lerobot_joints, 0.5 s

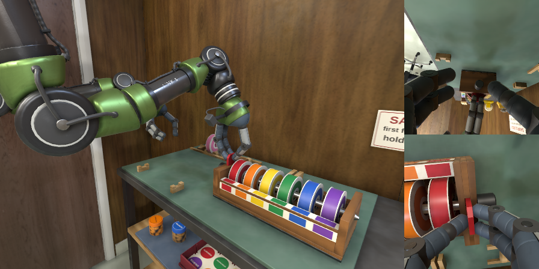R joints 22 6 107 -36 -100 -103, 471 -438 975, 14 2 -99, 30 95 7, 3, tips 0 -11 145, 12 9 147, -12 9 147. L joints -30 16 86 30 -52 -159, 517 -193 994, -22 -67 -71, 95 -31 0, 37, tips 0 27 145, 12 -27 147, -12 -27 147. Torso joints 727. Base. Camera -22 -604 1155, 86 45 -24, 46 -89 1
{"right_j1.pos": 22.2, "right_j2.pos": 6.3, "right_j3.pos": 107.1, "right_j4.pos": -36.2, "right_j5.pos": -100.4, "right_j6.pos": -102.9, "right_grip.pos": 3, "right_thumb_x.pos": 0.0, "right_thumb_y.pos": -11.4, "right_thumb_z.pos": 144.7, "right_index_x.pos": 11.5, "right_index_y.pos": 8.9, "right_index_z.pos": 146.6, "right_middle_x.pos": -11.5, "right_middle_y.pos": 8.8, "right_middle_z.pos": 146.7, "left_j1.pos": -30.0, "left_j2.pos": 15.9, "left_j3.pos": 86.0, "left_j4.pos": 30.5, "left_j5.pos": -52.2, "left_j6.pos": -158.8, "left_grip.pos": 30, "left_thumb_x.pos": 0.0, "left_thumb_y.pos": 27.5, "left_thumb_z.pos": 145.0, "left_index_x.pos": 11.5, "left_index_y.pos": -26.8, "left_index_z.pos": 146.9, "left_middle_x.pos": -11.5, "left_middle_y.pos": -27.3, "left_middle_z.pos": 147.0, "t1.pos": 727.4, "forward.pos": 0.0, "left.pos": 0.0, "turn_left.pos": 0.0}

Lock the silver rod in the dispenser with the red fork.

{"right_j1.pos": 25.4, "right_j2.pos": 8.5, "right_j3.pos": 114.3, "right_j4.pos": -36.3, "right_j5.pos": -106.1, "right_j6.pos": -110.6, "right_grip.pos": 9, "right_thumb_x.pos": 0.0, "right_thumb_y.pos": -14.4, "right_thumb_z.pos": 144.6, "right_index_x.pos": 11.5, "right_index_y.pos": 14.9, "right_index_z.pos": 146.5, "right_middle_x.pos": -11.5, "right_middle_y.pos": 14.8, "right_middle_z.pos": 146.6, "left_j1.pos": -30.0, "left_j2.pos": 15.8, "left_j3.pos": 86.1, "left_j4.pos": 30.4, "left_j5.pos": -52.2, "left_j6.pos": -158.7, "left_grip.pos": 30, "left_thumb_x.pos": 0.0, "left_thumb_y.pos": 27.5, "left_thumb_z.pos": 145.0, "left_index_x.pos": 11.5, "left_index_y.pos": -26.7, "left_index_z.pos": 146.9, "left_middle_x.pos": -11.5, "left_middle_y.pos": -27.0, "left_middle_z.pos": 146.4, "t1.pos": 727.3, "forward.pos": 0.0, "left.pos": -0.1, "turn_left.pos": 0.0}
